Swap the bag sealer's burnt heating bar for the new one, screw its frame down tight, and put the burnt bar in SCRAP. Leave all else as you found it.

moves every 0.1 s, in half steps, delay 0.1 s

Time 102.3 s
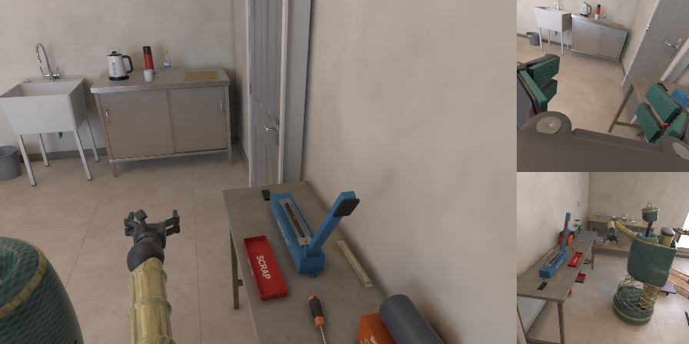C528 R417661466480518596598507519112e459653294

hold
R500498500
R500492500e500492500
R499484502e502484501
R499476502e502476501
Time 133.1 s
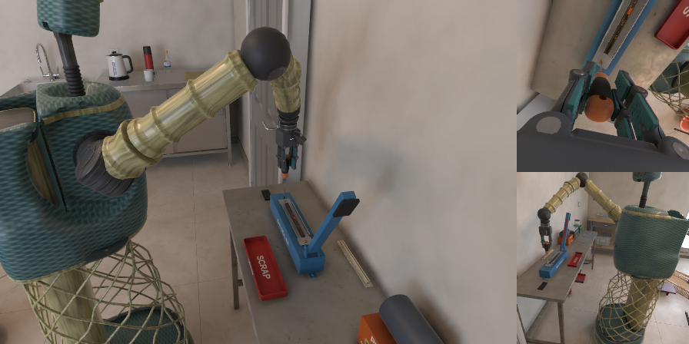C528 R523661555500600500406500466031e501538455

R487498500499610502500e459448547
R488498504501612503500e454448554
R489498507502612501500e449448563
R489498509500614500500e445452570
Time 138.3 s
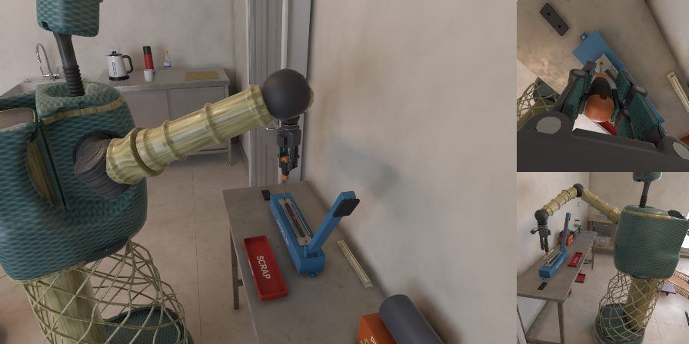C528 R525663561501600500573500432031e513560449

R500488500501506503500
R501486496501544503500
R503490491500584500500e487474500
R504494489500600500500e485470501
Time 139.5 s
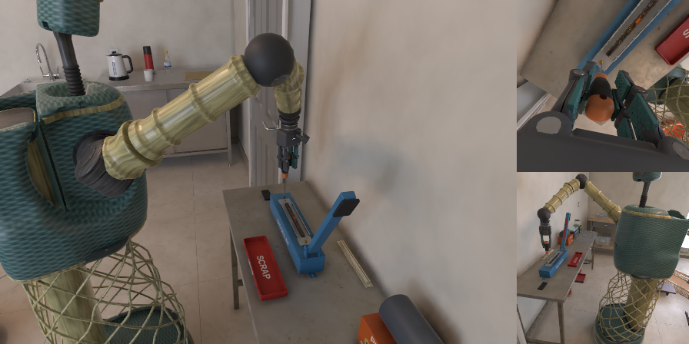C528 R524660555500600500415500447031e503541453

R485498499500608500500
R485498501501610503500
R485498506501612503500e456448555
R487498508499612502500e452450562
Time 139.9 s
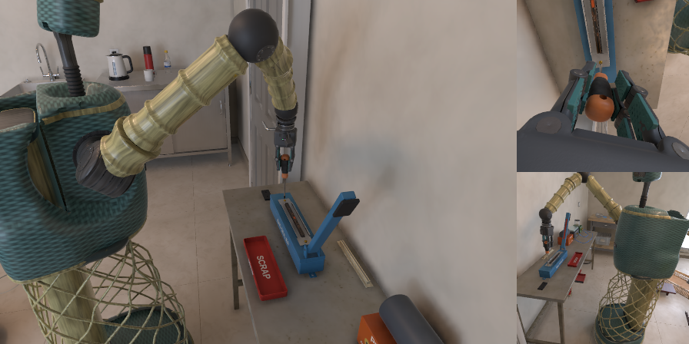C528 R521660555500600500404500528031e494529462

R488498511499614502500e447452571
R490498511500614500500e443456574
R494498513500614500500e442460578
R497498514500614500500e441468579
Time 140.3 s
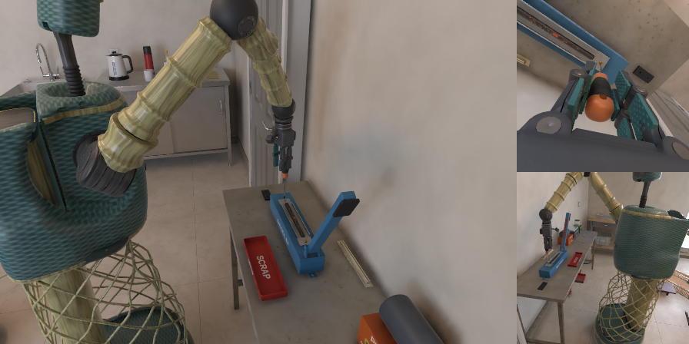C528 R519660557500600500460500592031e483519477

R501500517500614500500
R503500516502614501500
R506498513502612501500
R508498509500604500500e454492569
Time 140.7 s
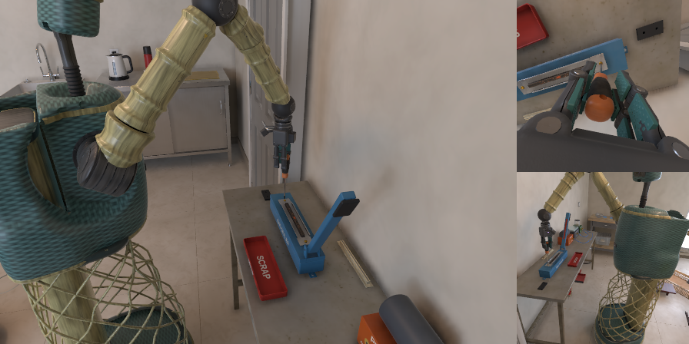C528 R519660560500600500546500589031e470513495

R506500506500564500500e475498542
R504504501500522500500e493502515
R501506498
R501506498
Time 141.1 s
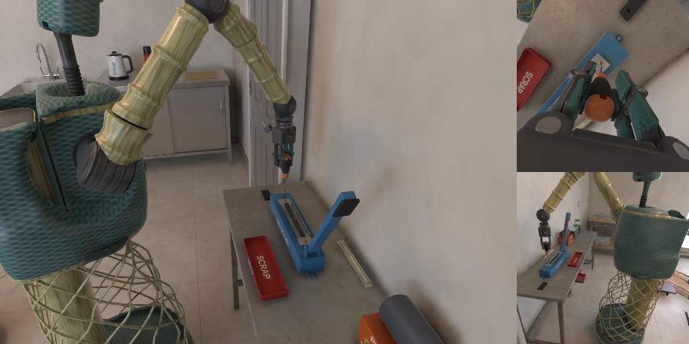C528 R520661561500600500577500564031e463512504

R500508500500500500500
R497510501500492500500
R492508497500452500500
R488504492500408500500
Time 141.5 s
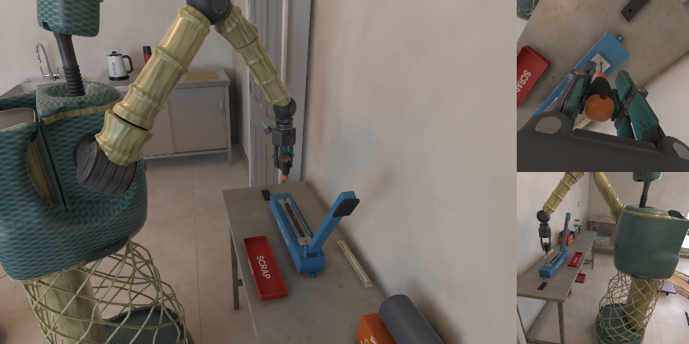C528 R520663561500600499572500570031e464513505

R489504488500388500500
R494504485499384502500e569522409
R497504484499384504500
R499504483501384504500
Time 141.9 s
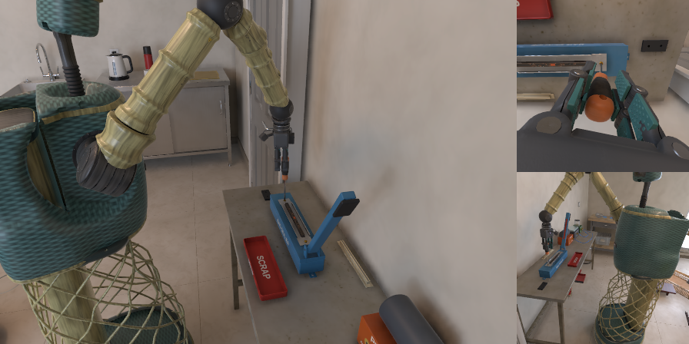C528 R518663558502600499496501600031e473515491

R502504482501384504500
R505504485499384502500e571550410
R510504489499384502500e569558414
R514504490499384504500e565562421
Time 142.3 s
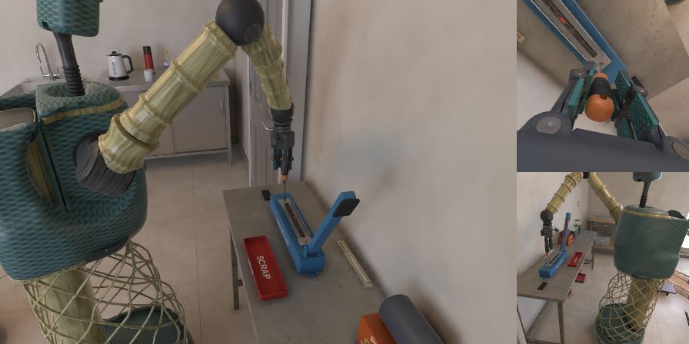C528 R519663555502600500421502561031e486522473

R515504492499388502500e557564431
R514504496500390500500e550562441
R513504500500392500500e544560451
R513504504500394500500e541558461
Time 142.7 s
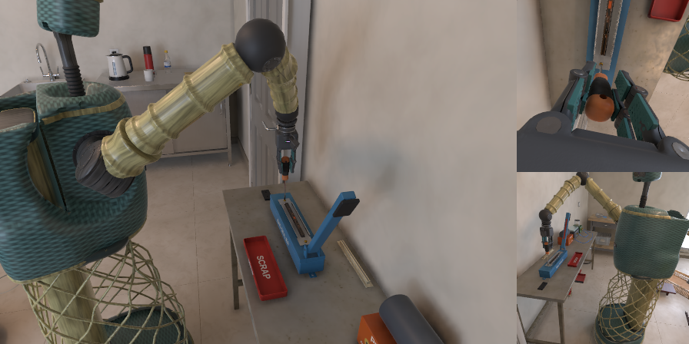C528 R523663554501600500402501481031e498534459

R513504506499394502500e536556468
R512504508499394502500e532552473
R507504511500394500500e529550482
R504504512500396500500e526546486
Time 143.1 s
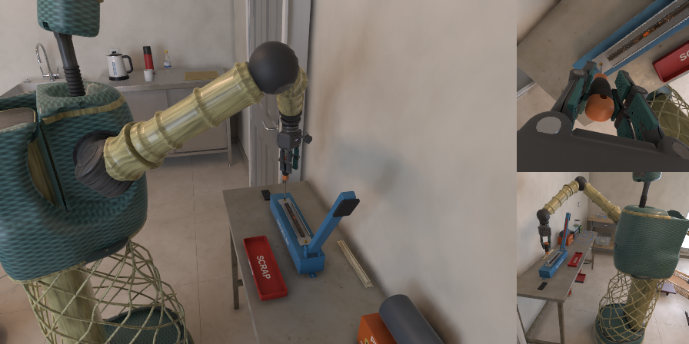C528 R526663556501600500446500416031e505545452

R504504514500396500500e523544487
R501504515499394502500e522544491
R497504514499394502500e519540494
R494504513500396500500e519540494
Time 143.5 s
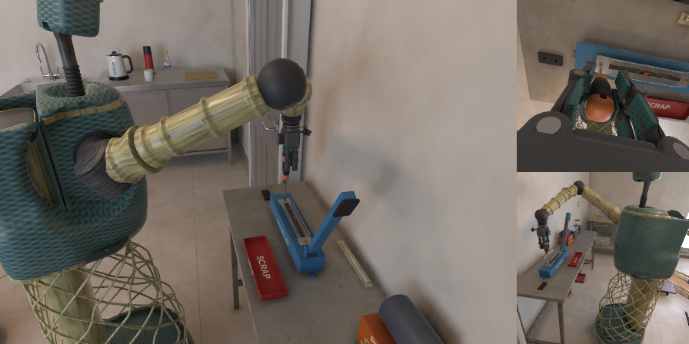C528 R527663559501600500523500403031e510554450

R492504512500400500500
R496504507499436502500
R497504503499476502500
hold
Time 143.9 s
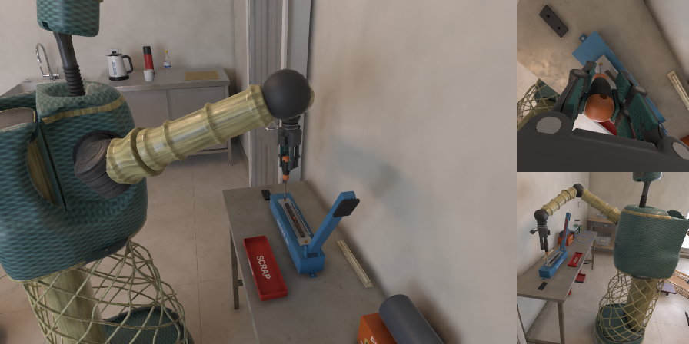C528 R526662561500600500572500431031e513560449

R497504501
hold
R499496502
R500488500499504502500
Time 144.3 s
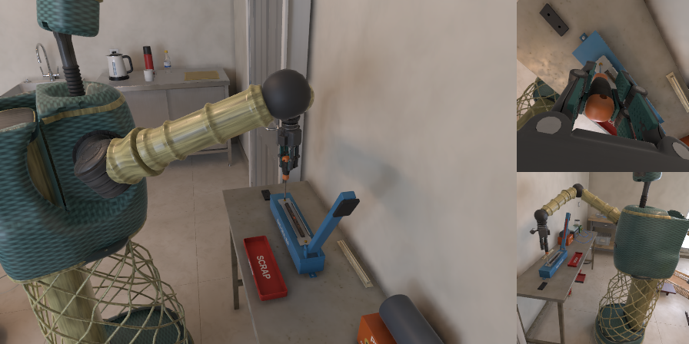C528 R526662561500600500573500432031e513560449

R501486496501540503500
R503490491502582501500e489476496
R503494486500600500500e486472497
R501498485500604500500e482466502
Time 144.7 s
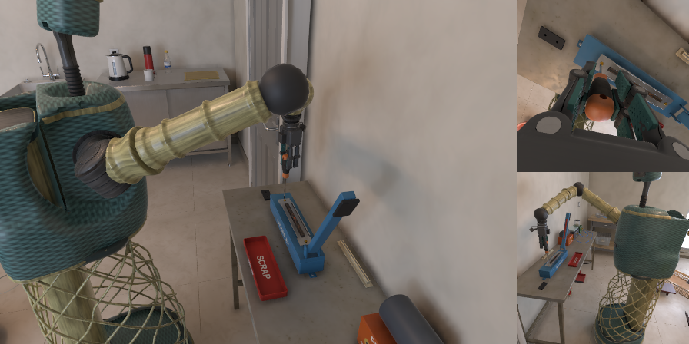C528 R526661560500600500539501408031e512557449

R500498487500604500500e481462506
R496498486499604502500e481462506
R492498485499604502500e478460507
R490498486500604500500e475456513
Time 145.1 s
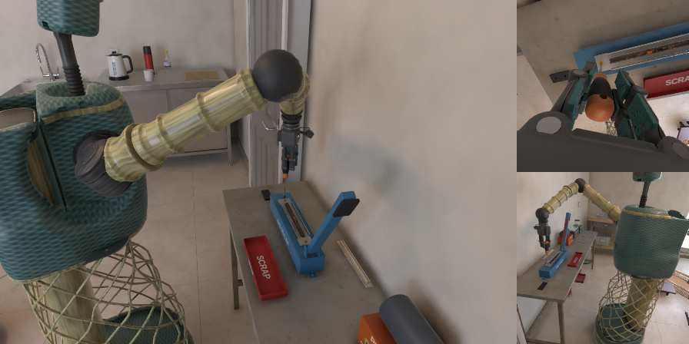C528 R526660556500600500462500408031e508549449

R489498490500602500500
R487498494499602502500
R484498497499604502500e467452529
R484498499500606500500e463450534
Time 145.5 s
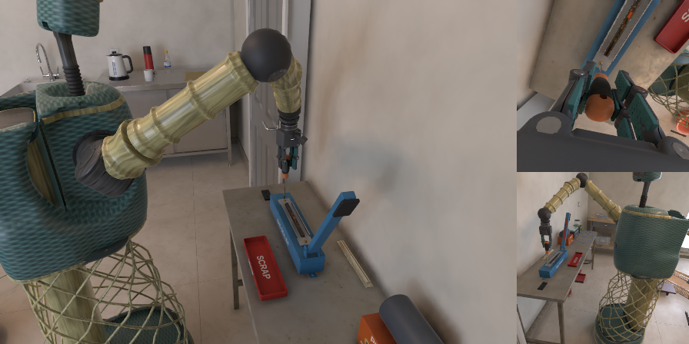C528 R524660554500600500407500463031e501539454

R483498501500608500500e460448543
R484498505502610501500
R484498509501614503500
R486498510499614502500e447450569
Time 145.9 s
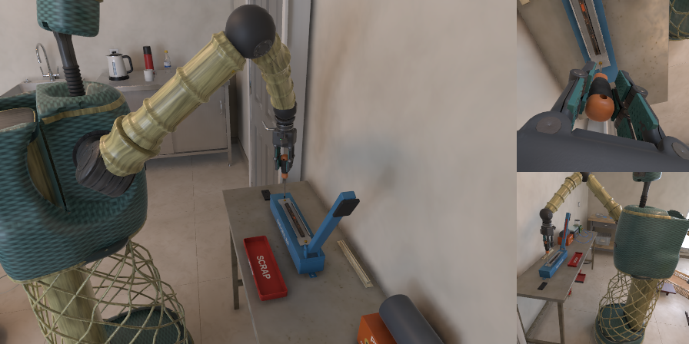C528 R520660554500600500410500544031e493527463

R489498513499614502500e445456574
R492498516500614500500e442460578
R496498518500614500500
R499498516502614501500
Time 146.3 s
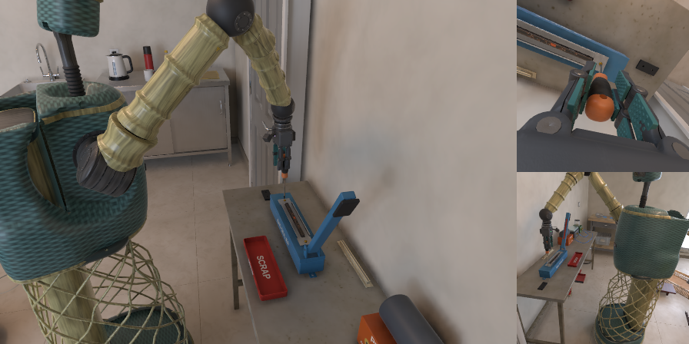C528 R518660557500600499477501597031e480517479

R502500518502614501500
R507498517500614500500e446486579
R510498514500610500500
R508502507500574500500
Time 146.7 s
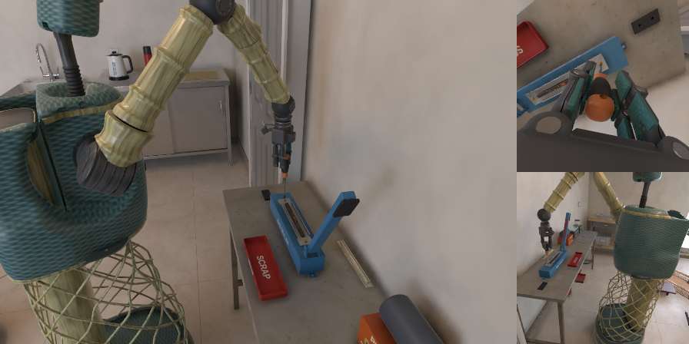C528 R519660561500600500560500580031e468512497

R504504501500528500500
R501504498
R501506498
R497508501
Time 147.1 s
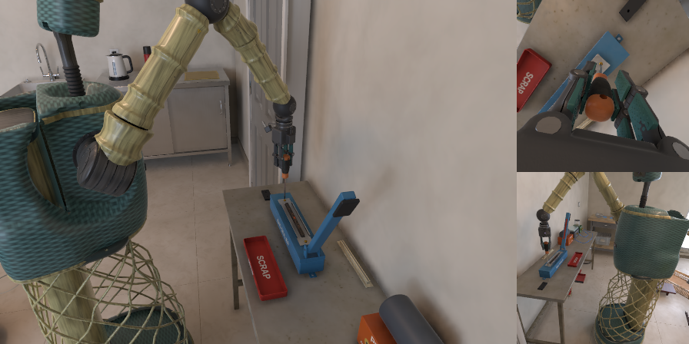C528 R520661561500600500577500564031e463512504

R497510501500496500500
R495508496500460500500
R491504490500414500500
R490504486500390500500e559512419
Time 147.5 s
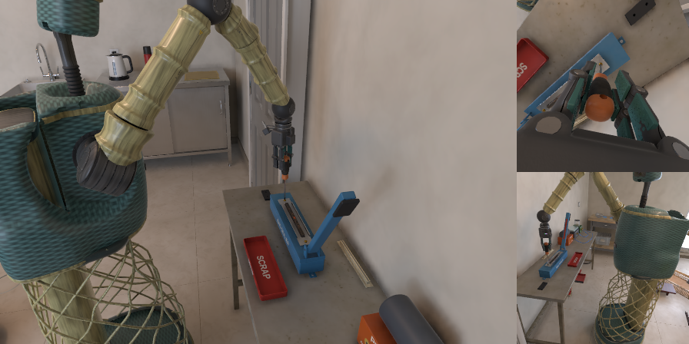C528 R519663561501600499561500579031e465513503

R492504485499386502500
R498504482499386504500
R502504482499384504500
R504504482499384502500e572544406
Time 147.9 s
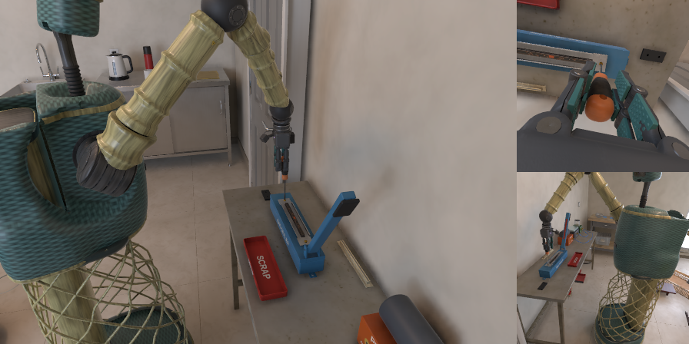C528 R518663558501600499479501598031e476516487

R506504483499384502500
R511504487499384504500
R514504490499384504500e565562421
R513504492499386502500e560564428
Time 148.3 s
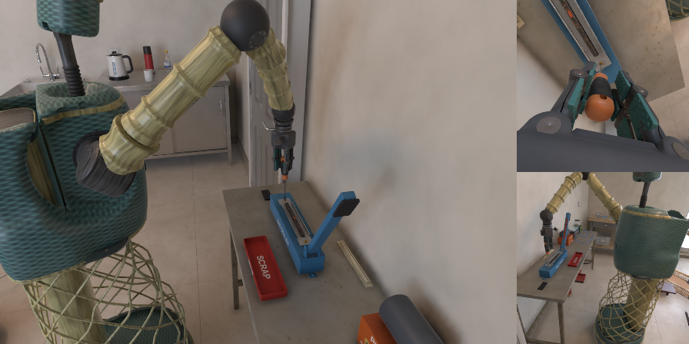C528 R520662555501600499411501547031e489524469

R515504494500388500500e553562438
R515504499499390502500e547562448
R514504503499392502500e539558458
R513504506500394500500e535554465
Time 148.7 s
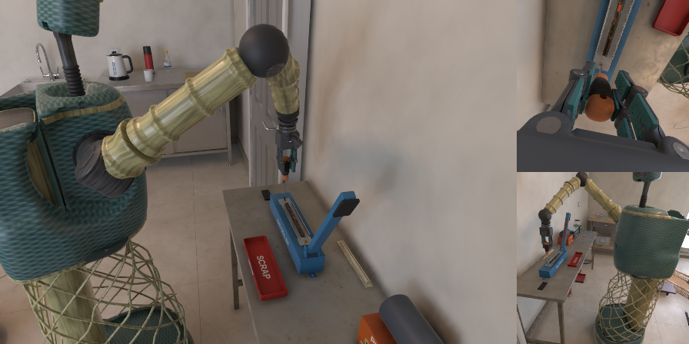C528 R524662554501600499406501465031e500537457

R510504508500396500500e533554471
R509504511500394500500e530552479
R506504513501394503500e527548484
R504504514501396503500e525546487
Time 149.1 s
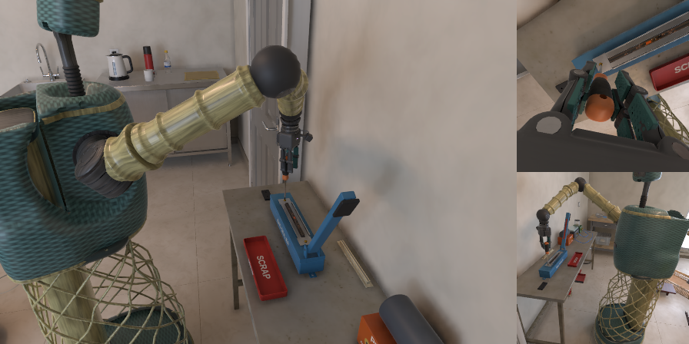C528 R526662556501600500460500408031e507547451

R499504515500396500500e522544491
R497504516500394500500e521542494
R495504515501394503500e519540494
R494504513501396503500e517538493
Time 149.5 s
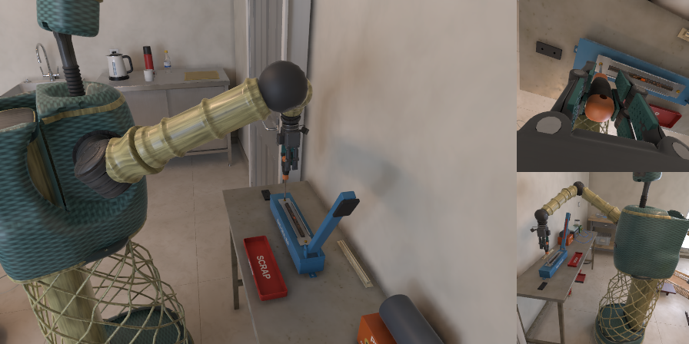C528 R526662560501600499538499407031e511556450

R495504509501426503500e513530492
R497504503501470503500
hold
R498504499502498501500
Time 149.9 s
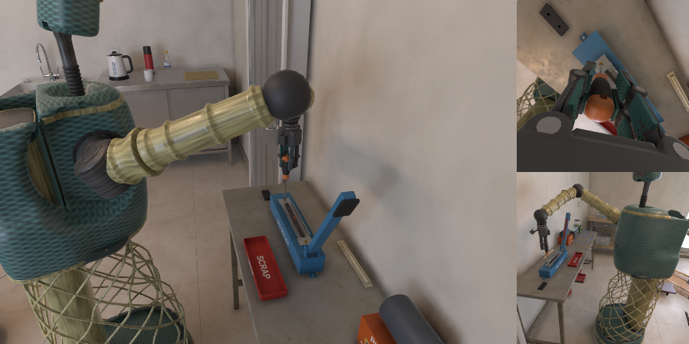C528 R526662561500600499573499431031e513560450

hold
hold
R499498502
R498488499501502503500
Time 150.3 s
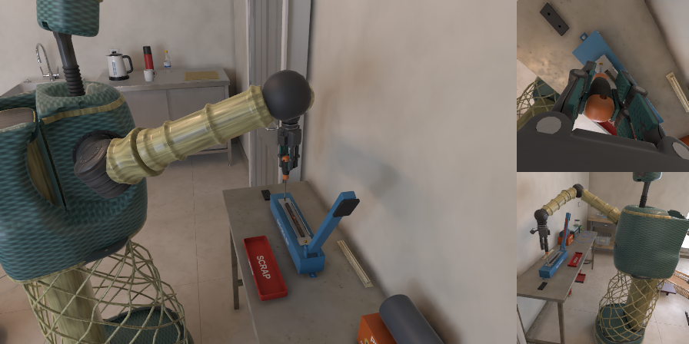C528 R526662561500600500573500432031e513560449

R499484496501532503500
R503488491502576501500e489476496
R504494487500598500500e485470499
R503498486499602502500e483466501
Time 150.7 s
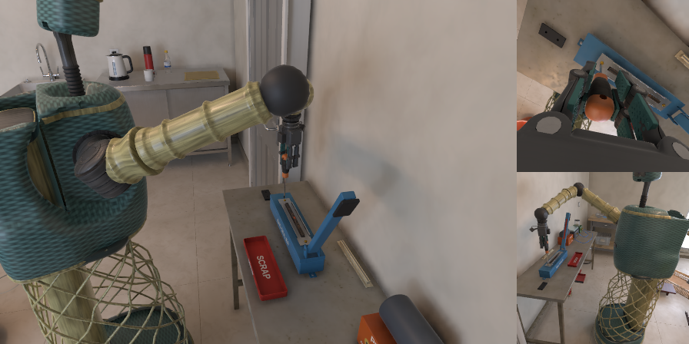C528 R526660560500600501543501410031e512557448

R500498487500604500500e482464504
R496498486500604500500e480462508
R494498487499604502500e478460509
R491498489499604502500e476458515
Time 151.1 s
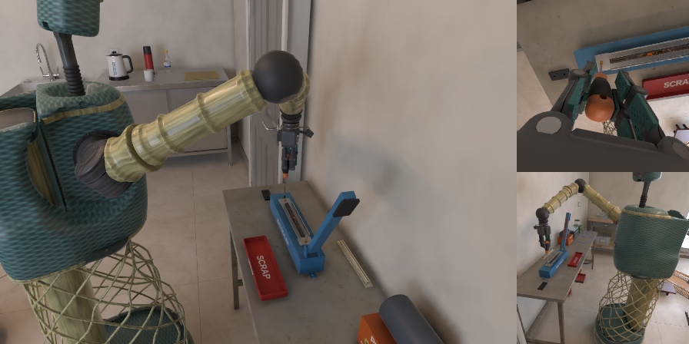C528 R526660556500600501466501406031e508550449

R489500490499604502500e473454518
R487498494500604500500e471452524
R487498496500604500500e469452530
R484498499499604502500e465450535
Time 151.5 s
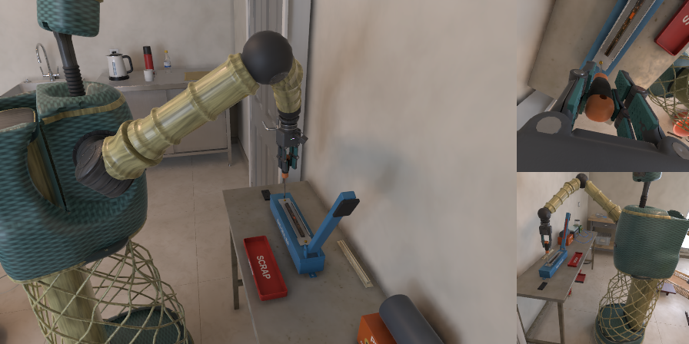C528 R524660554500600500409500459031e502540453

R483498501499608502500e460448543
R485498506500610500500e455446552
R487498508500612500500e452446560
R486498510499614502500e448450567
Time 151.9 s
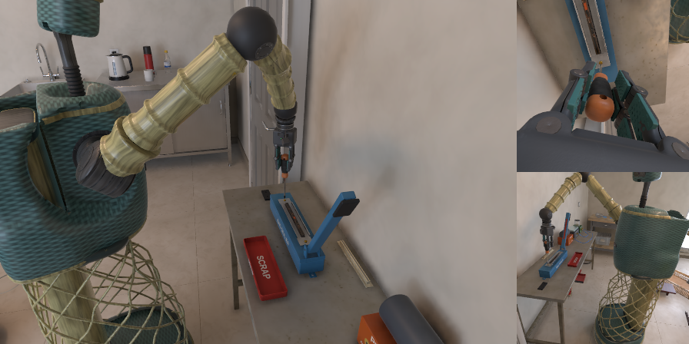C528 R520660555500600500408500540031e493528462

R487498513501614503500e445452570
R493498515502614501500e443458574
R496498513500614500500e444464578
R499500516499614502500
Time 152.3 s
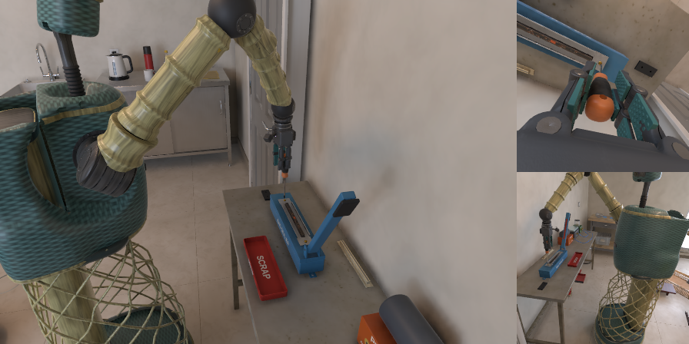C528 R519660557500600500473500596031e481518478

R502500518500612500500
R508498515500612500500
R509496511500614500500e448488573
R506500508502584501500e466496552
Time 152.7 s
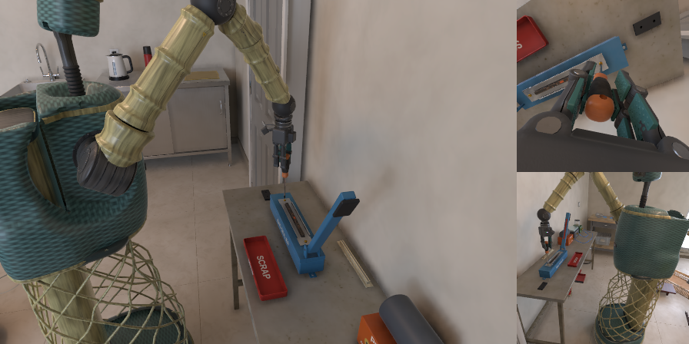C528 R519660561500600499556501583031e468513496

R503504503502536501500e485500525
R503506499
R501506498
R498506499
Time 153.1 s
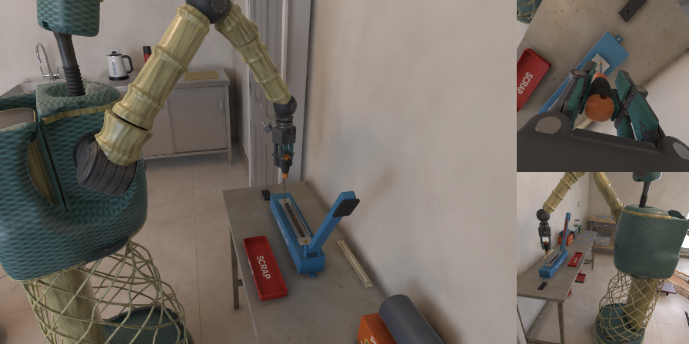C528 R520661561500600500577500564031e464512504

R497510501
R496510499498470499500
R489506494500422500500e541508446
R489504488500394500500e559512419
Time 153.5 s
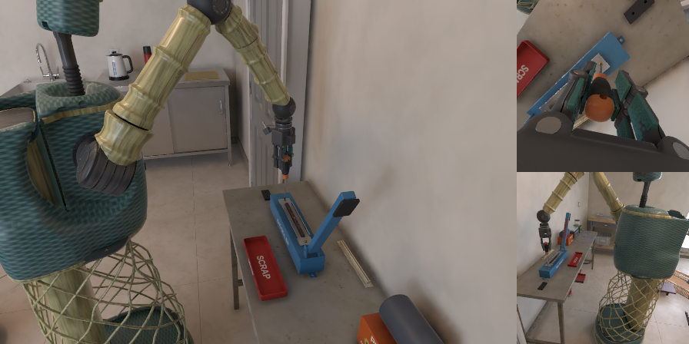C528 R520662561501600499564501577031e465513504

R493504483501386503500
R497502484501384503500
R499504483499384502500
R501504484499384502500e569542409
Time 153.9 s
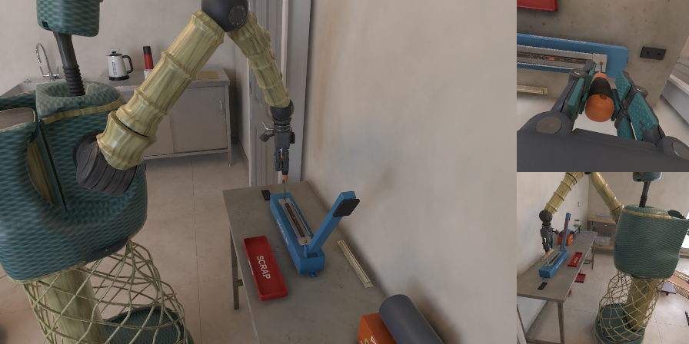C528 R518662558501600499484501599031e476516487

R505502485499384502500e569550407
R509502486499384502500e568556411
R513502487499384502500
R513504492499386502500
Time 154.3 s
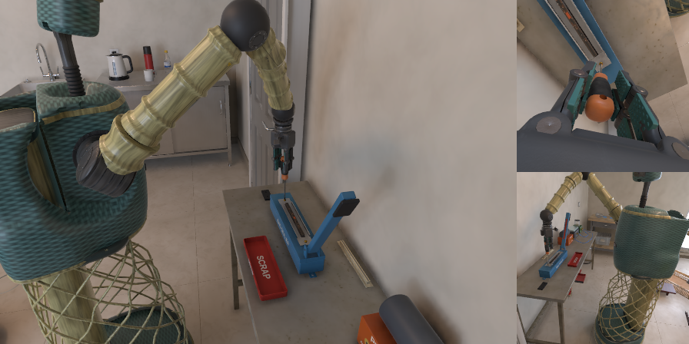C528 R520662555502600500413501550031e489524469

R515502494499388502500e551562441
R513504498500390500500e547562448
R514504503500394500500e542560457
R513504504500396500500e537558466
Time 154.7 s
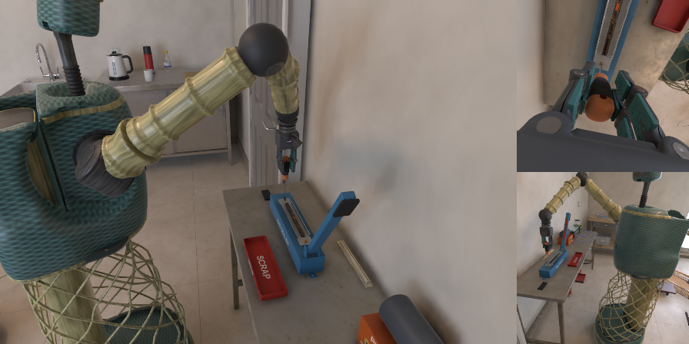C528 R523662554501600500405501468031e500536456

R512504508499394502500e532554473
R509504511500394500500e528550480
R506504513500396500500e526546486
R504504514500396500500e525546487
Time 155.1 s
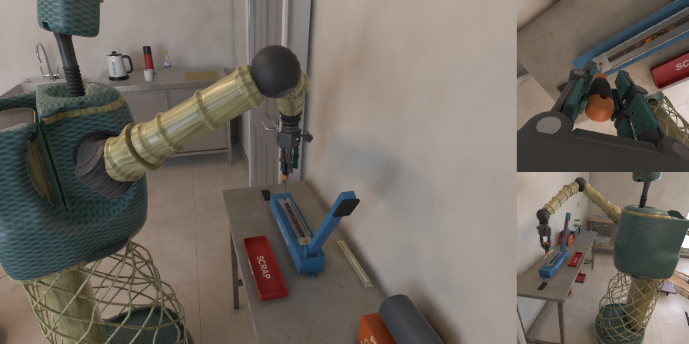C528 R526662556501600500457500410031e506547451

R501504515500394500500e523544493
R499504516500394500500e520540496
R495504515499396502500e518538496
R494504513499396502500e516536495
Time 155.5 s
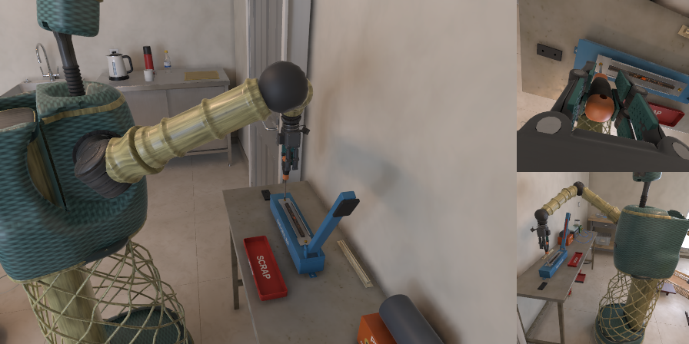C528 R526662560501600500535499406031e511556449

R492504510499420502500e512528496
R496504505501462503500
hold
hold
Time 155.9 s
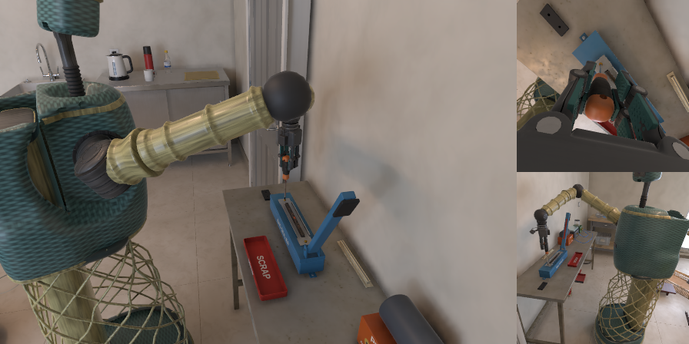C528 R526662561500600500573500432031e513561449

R497504501500500500500
hold
hold
R497494501
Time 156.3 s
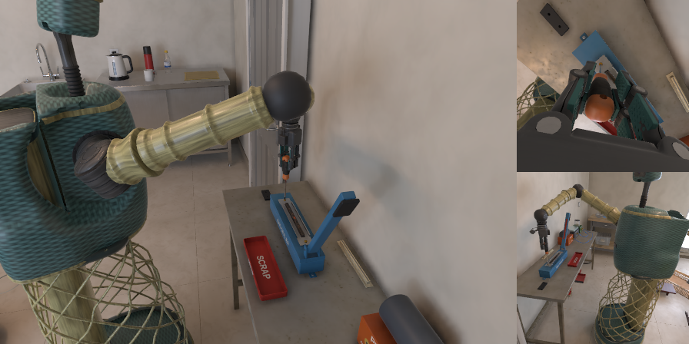C528 R526662561500600500573500432031e513561449

R498486499500508500500
R501486496502544501500
R503492491501584503500e488474498
R503494486499602502500e485470499
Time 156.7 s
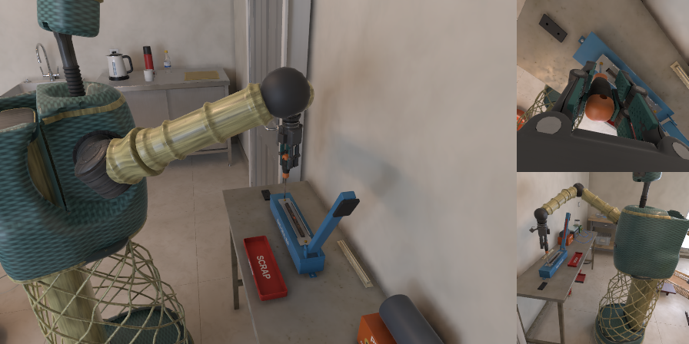C528 R526660560500600501555501417031e512559448

R503498484499604502500e484466499
R499498485500604500500e482462504
R494498485500604500500e479460506
R491498489500604500500e478460509
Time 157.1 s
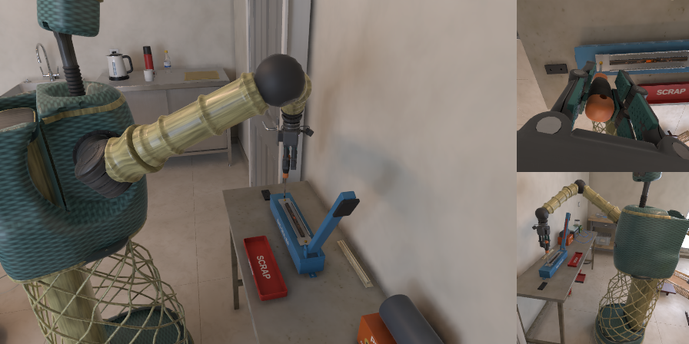C528 R526660557500600501479501402031e509551448

R491498490499604502500e476458515
R489498490499604502500e472454520
R485498493499604502500e471452524
R484498497500604500500e469452530
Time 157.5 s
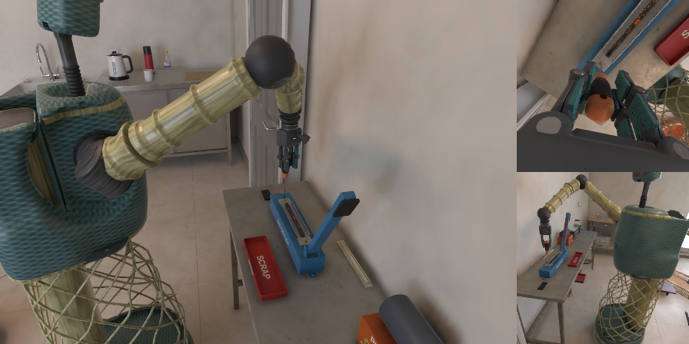C528 R524660554500600500415500447031e503542451

R485498499500606500500
R484500503499608502500
R483498507499610502500e455446552
R484498509500612500500e451448557
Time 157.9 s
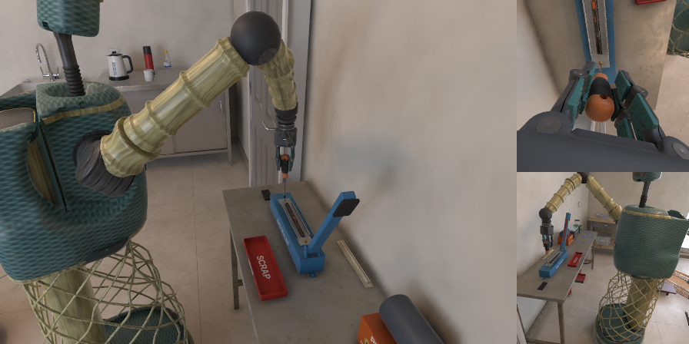C528 R521660554500600500403500526031e495531460

R486498510500614500500e447450564
R490498511502614501500
R493498515502614501500
R496498518499614502500
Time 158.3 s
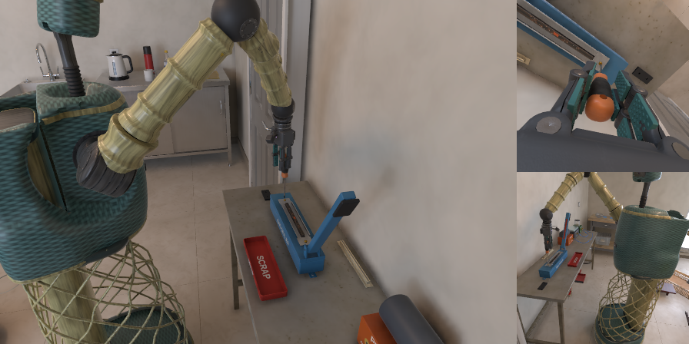C528 R518660557500600500458500591031e484520474

R500498519499614502500e447474581
R502498518500614500500e449480576
R508498513502614501500e447484577
R509500511502608501500e448490573
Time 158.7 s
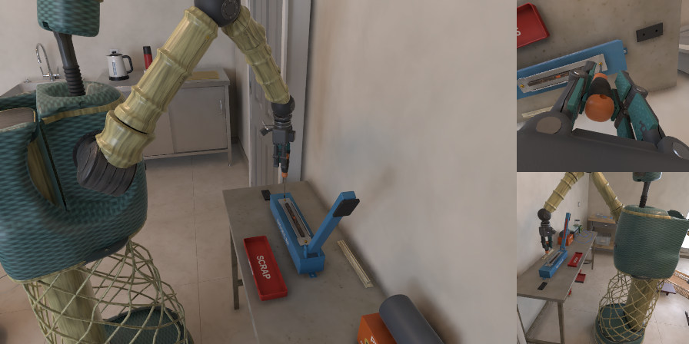C528 R519660560500600500544501590031e471513492

R506502508500568500500
R503504503500524500500
R503504497
R501506496
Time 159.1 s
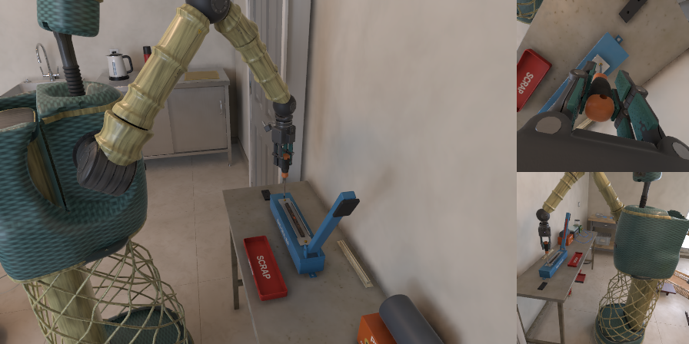C528 R520661562500600500577500564031e464512503

R498508499
R497510501498494499500
R494508498498456499500
R488504492500412500500
